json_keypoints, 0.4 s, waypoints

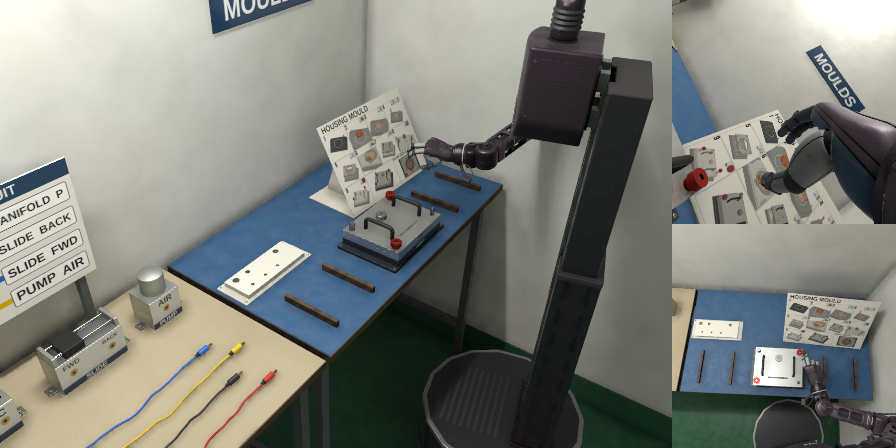R 387 -129 203, 74 -19 -64, 67 29 68, 47, tips 13 10 104, 20 69 105, 5 68 105, -9 33 56, -18 33 50. Base. Camera 1 1423 1070, 32 -76 -57, -92 -38 0
{"arm": {"points": [298.2, -106.2, 280.5, 364.8, -138.4, 180.4, 409.3, -119.0, 225.9], "thumb": [12.6, 9.6, 104.0], "index": [20.2, 68.9, 105.3], "middle": [4.9, 68.5, 104.9], "ring": [-8.6, 33.5, 55.8], "little": [-18.2, 32.6, 50.1]}, "base": [0.0, 0.0, 0.000]}

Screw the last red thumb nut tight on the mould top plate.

{"done": true}
